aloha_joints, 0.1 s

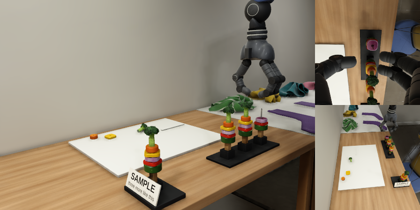R joints 136 54 -124 139 -74 21 13, 506 -289 170, -1 1 -100, -92 39 2, 42, tips 0 -33 159, 15 32 160, -15 32 160. Torso joints 627. Camera 291 642 349, 52 -82 -21, -85 -53 -4
[2.375, 0.942, -2.168, 2.434, -1.285, 0.364, 0.229, 0.28, 0.000, -0.033, 0.159, 0.015, 0.032, 0.160, -0.015, 0.032, 0.160, 0.627]

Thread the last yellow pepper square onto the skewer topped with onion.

[2.354, 0.869, -2.155, 2.329, -1.278, 0.395, 0.165, 0.28, 0.000, -0.034, 0.159, 0.015, 0.032, 0.160, -0.015, 0.032, 0.160, 0.627]
